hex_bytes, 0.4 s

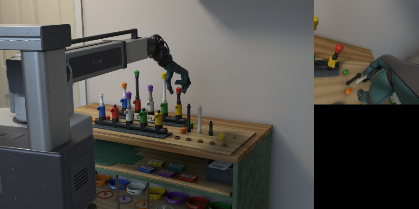R 83 345 1732, 0 100 1, 94 -1 35, 37, tips 15 22 122, 24 74 123, 6 73 123, -9 31 78, -18 32 70. Base. Camera 1384, 0 23 97, 100 1 0

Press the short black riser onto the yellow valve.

5B0B6B9D88128037FC99B800800800800800800800800800800800800800800800800800800
